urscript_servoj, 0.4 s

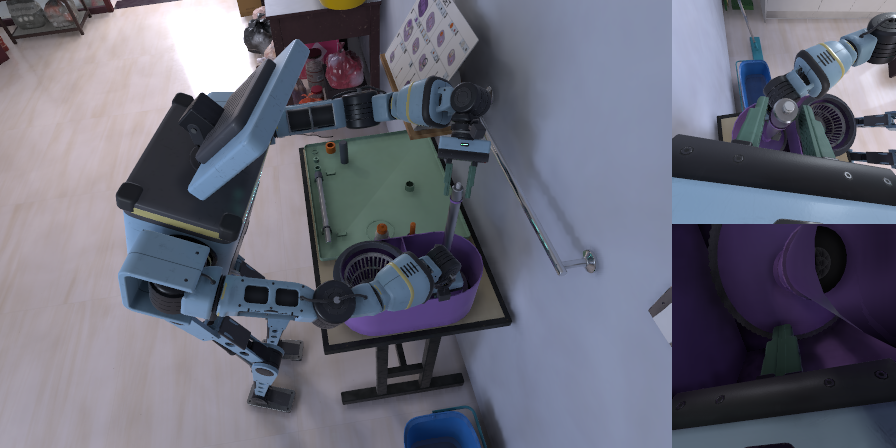R joints 91 -3 -76 37 68 -75 -68, 624 -7 803, 6 12 -99, 95 29 9, 0. L joints 114 15 -58 48 109 -92 -56, 629 58 1177, -7 -71 -70, -100 8 1, 37. Torso joints 444. Base. Camera 511 -683 1959, -15 62 -77, 99 14 -7
servoj([1.5847, -0.0566, -1.3274, 0.6532, 1.1910, -1.3055, -1.1838]) # right
rq_move(255) # right
servoj([1.9880, 0.2672, -1.0140, 0.8334, 1.9101, -1.6085, -0.9829]) # left
rq_move(169) # left
set_torso([0.444])
set_base([0.000, 0.000, 0.0000])

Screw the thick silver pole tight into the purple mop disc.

servoj([1.5833, -0.0599, -1.3280, 0.6449, 1.1915, -1.3040, -1.1886]) # right
rq_move(254) # right
servoj([1.9425, 0.4308, -1.0492, 1.2400, 1.7416, -1.3438, -0.4489]) # left
set_base([0.000, 0.000, 0.0001])
